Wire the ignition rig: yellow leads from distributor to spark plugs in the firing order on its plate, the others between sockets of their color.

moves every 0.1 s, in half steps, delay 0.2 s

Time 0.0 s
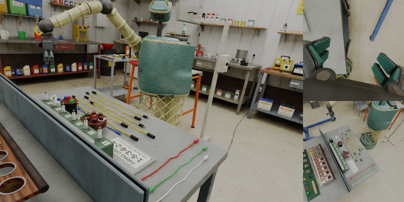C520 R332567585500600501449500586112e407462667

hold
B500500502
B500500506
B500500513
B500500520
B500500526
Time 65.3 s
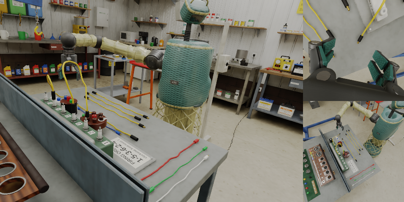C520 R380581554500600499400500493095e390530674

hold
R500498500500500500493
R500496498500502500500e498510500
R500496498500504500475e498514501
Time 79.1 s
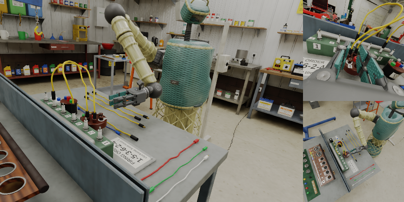C520 R469575459424513437436498577027e448480547

R513490522548506457504e446486558
R512494519551508453500e447498553
R510494519551510453500e451510539
R512492518551510453500e454522527
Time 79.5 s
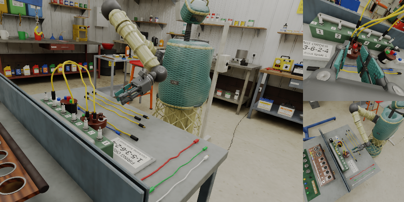C520 R474572465429549449438491578032e440475558

R512492518552510451503e459530516
R512498519550514451500e461540507
R512504519548516450500e464550497
R512508519546516448500e463560491
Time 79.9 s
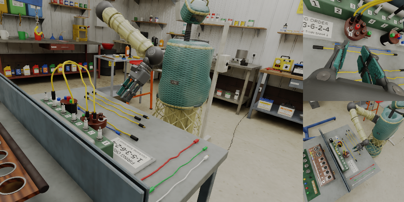C520 R477571469450584480439483578035e430479564

R512508519546516448500e464566487
R511508521546516448500e469570484
R512510519544518449500e471572484
R512510519544520449500e470576486
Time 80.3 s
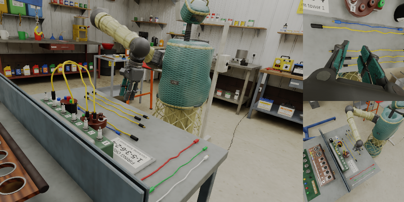C520 R479572474485598516441478578035e423491563

R512510519541524451500e469576492
R512514519533530453500
R510516517523540458500
R510520519510552468500
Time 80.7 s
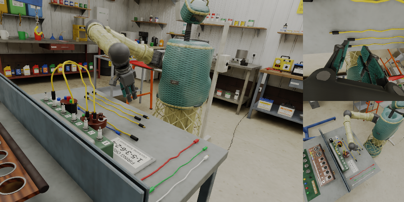C520 R482574478525586544444475579035e416506560

R510524517502562476500e431544584
R510526517495568480500e429540600
R509528515490568481500e435530609
R509528515487570484500e442524613
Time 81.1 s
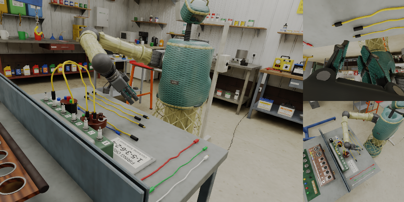C520 R485578482560572536470479593035e405517572

R509528515487570486500e448524615
R508528517486568490500e457516611
R506532518485566492500e471502598
R510538525485556494500
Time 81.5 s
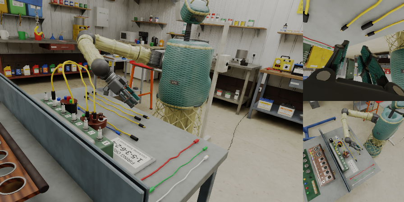C520 R487584485575565495517488598035e393522595

R513542530486546497500
R514544533488536499500
R516542535492526500500
R513532528496516501500
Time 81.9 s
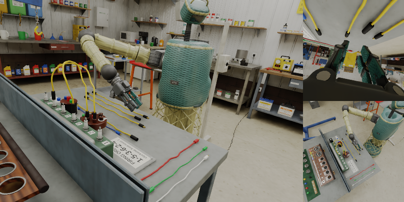C520 R489592491568560458555496583035e389519611

R506520516498510501500
R502510507
hold
hold
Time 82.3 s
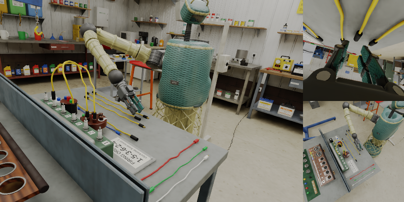C520 R492599497561557446567500575035e392509612

R502512499500500500495
R503522497500500500490
R500526498
R500524500
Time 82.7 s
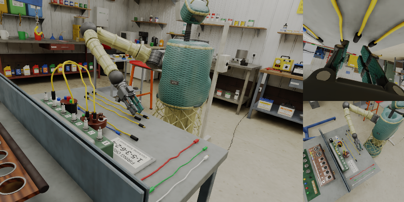C520 R492600497561557445567500574033e392508611

R500520500
R500516498
hold
R500506500
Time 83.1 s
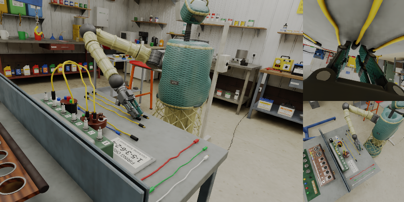C520 R492606497561557445567500574025e392511608

R500506500500500500490
R500506500500500500490
R500506498502500500479
R500506498
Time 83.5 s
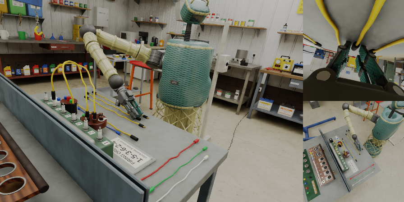C520 R492606497561557445567500574021e392512609

hold
R500506498500500502500
hold
hold
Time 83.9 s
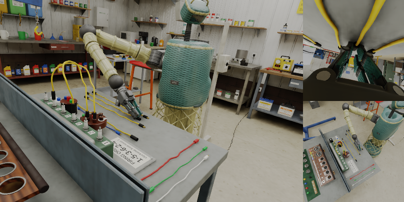C520 R492606497561557445567499574014e392512609

R500494498
R500480498
R500462500e500488516
R502454500e498488522
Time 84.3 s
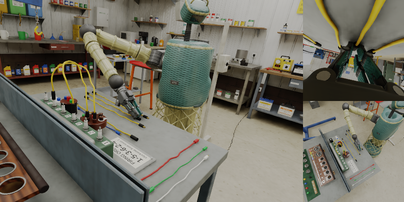C520 R492606496561557445567500574014e392511608

R502470500e498494514
Re499498506
R500498500
hold
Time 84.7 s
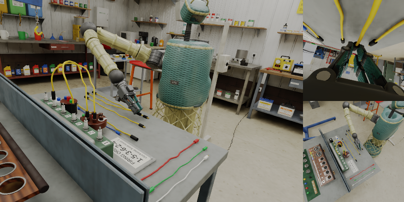C520 R492598496561558445567500574014e392508612

hold
hold
R496488499503494503500
R490474499506486508500
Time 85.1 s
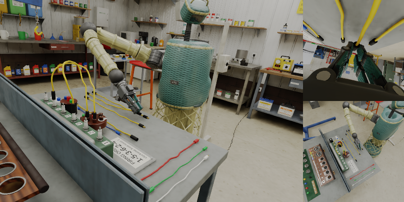C520 R492598496561557445567500574014e392508612

R476462498511478515500
R462458494515470520500
R440460491518460527500
R420466490516454533500
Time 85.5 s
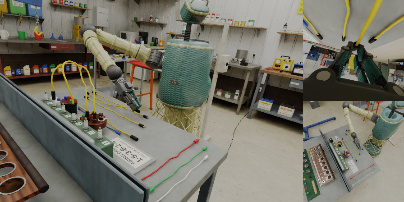C520 R489593496562564454560501580014e391511615

R405470490515452537500
R397474492512450540500e522462462
R395474498508448543500e520464470
R394472504505448545500e520460478
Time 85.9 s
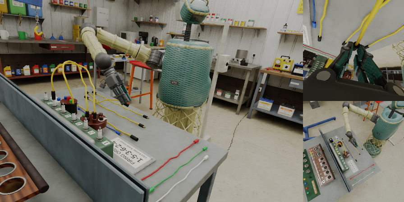C520 R472586495556581482531500595014e392508611

R392470512501450546500e519458490
R393468514497450545500e515462506
R395466515493448544500e510468519
R394464512489448543500e502478532
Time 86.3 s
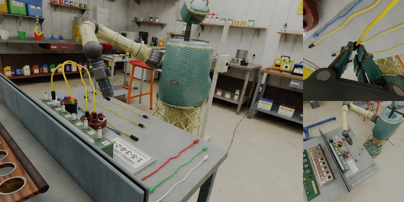C520 R449580496531595501493501600014e396500608

R394462510485450542500e497486545
R395462508479450540500e491496558
R395460506476448539500e486508573
R396460504474448537500e481520582
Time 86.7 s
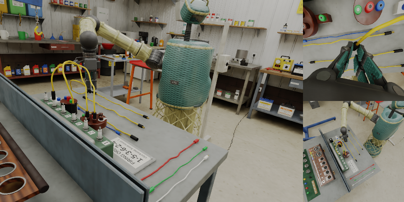C520 R426572499501600499456501590014e396496615

R399462501471450532500e478536585
R404466496470454527500e476548585
R415476485472460522500
R432490468475466516500
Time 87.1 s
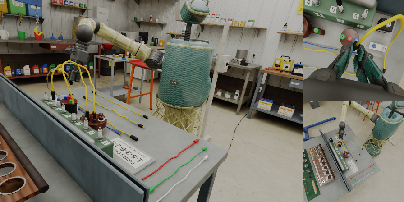C520 R403564500480595477426501567014e393501631

R450506452481474512500
R463514443485482509500
R474518442488488507500
R480518448490490506500e498510468
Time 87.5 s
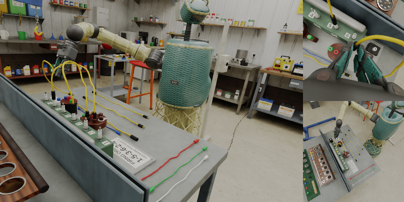C520 R388562494478587455411501546014e390508639

R487514462493492502500
R492510475496496501500
R499502487498498501500
hold
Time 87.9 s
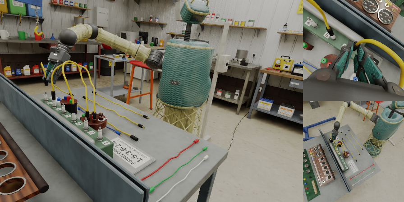C520 R383565484479583449408500539014e389510633

R502498500
hold
hold
hold
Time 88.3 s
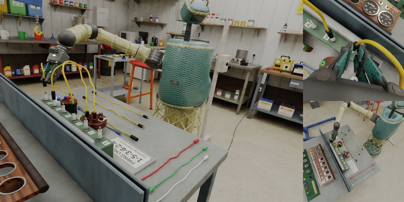C520 R382566482479582448408500538014e389510632

R502510500
R502522500
R502526500
R502524500
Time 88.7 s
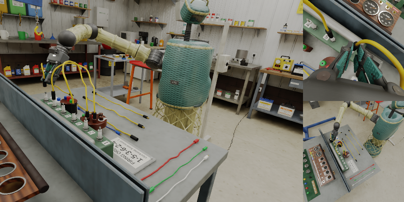C520 R382567482479582448407500538014e389510632

R502522500
R502520500
R502512500
hold
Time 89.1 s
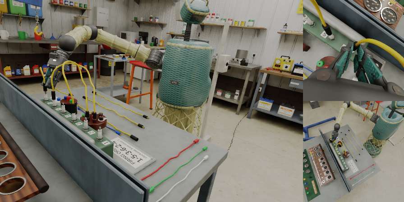C520 R382572482479582448407500538014e389511632

R502504500500500500500
hold
hold
hold
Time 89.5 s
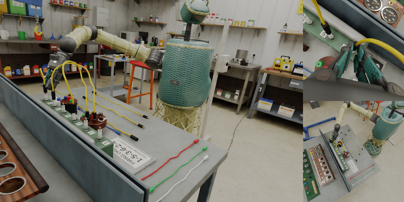C520 R382573482478582447408500538014e389512632

hold
R500508498
R500514498504500499500
R499520498
R498524500505500497500
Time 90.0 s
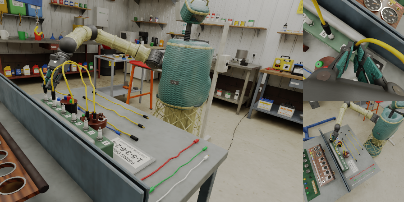C520 R382574482478581446408500538014e389512632

R499528498507498498500
R499532496
R499538496509500496500
R500542498
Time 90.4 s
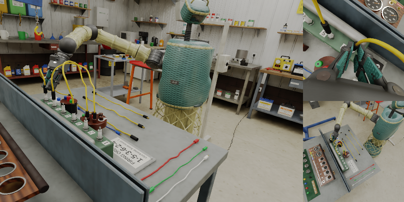C520 R382574482478582447407500538014e389512632

R500544498
R499546498
hold
hold
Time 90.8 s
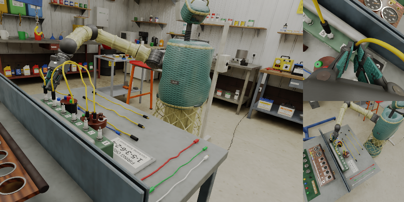C520 R382575482477581446408499538014e389512632

hold
hold
R499520496
R499502496
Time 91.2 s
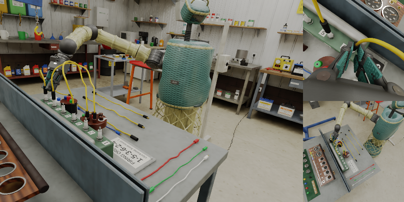C520 R382575482478582447408500538014e389512632

R499498496
hold
R501498496
hold
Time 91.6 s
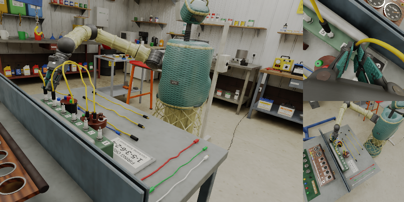C520 R382575482480584450407500538014e389511630

hold
R500496498
hold
hold
R502498500
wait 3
R502498500500500500510
R502498500500500500509
hold
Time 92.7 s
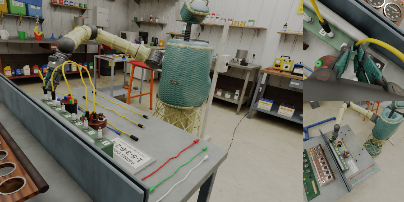C520 R382575482480584450407500538014e389510630

hold
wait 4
R502500499
hold
hold
